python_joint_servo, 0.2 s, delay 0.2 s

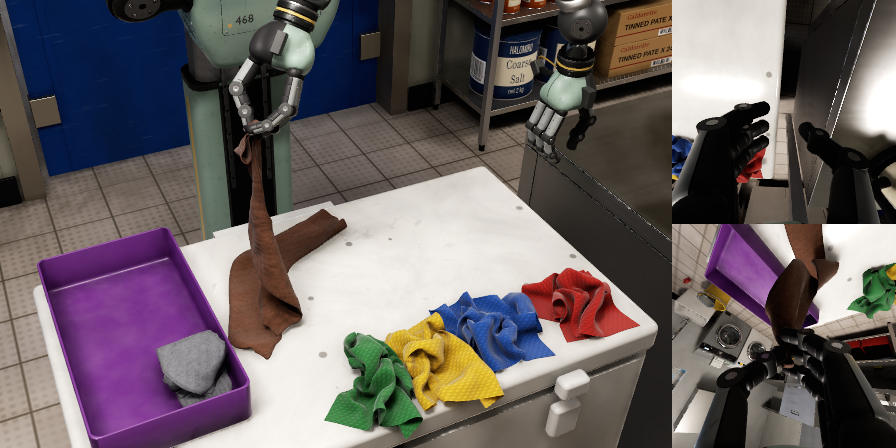R joints 152 0 -137 102 -75 34 109, 542 -189 1178, 26 -53 -81, 63 73 -28, 0, tips 0 -6 143, 23 5 144, 0 12 147, -23 4 145. L joints 128 46 -135 93 -73 24 41, 555 369 1002, 0 1 -100, 0 100 1, 34, tips 0 26 145, 23 -25 147, 0 -25 147, -23 -25 147. Torso joints 715. Base. Camera 1524 -527 1780, -72 34 -60, 43 90 0
right.servo_j([2.650, 0.003, -2.396, 1.786, -1.313, 0.590, 1.896])
right.gripper.move(0.000)
right.move_thumb(0.000, -0.006, 0.143)
right.move_index(0.023, 0.005, 0.144)
right.move_middle(0.000, 0.012, 0.147)
right.move_ring(-0.023, 0.004, 0.145)
left.servo_j([2.237, 0.796, -2.362, 1.632, -1.271, 0.420, 0.713])
left.gripper.move(0.034)
left.move_thumb(0.000, 0.026, 0.145)
left.move_index(0.023, -0.025, 0.147)
left.move_middle(0.000, -0.025, 0.147)
left.move_ring(-0.023, -0.025, 0.147)
torso.move(0.715)
base.move(0.000, 0.000, 0.000)

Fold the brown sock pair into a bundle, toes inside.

right.servo_j([2.642, -0.035, -2.481, 1.626, -1.333, 0.589, 1.741])
right.move_thumb(0.000, -0.001, 0.141)
right.move_middle(0.000, 0.005, 0.144)
right.move_ring(-0.023, 0.005, 0.145)
left.move_thumb(0.000, 0.027, 0.145)
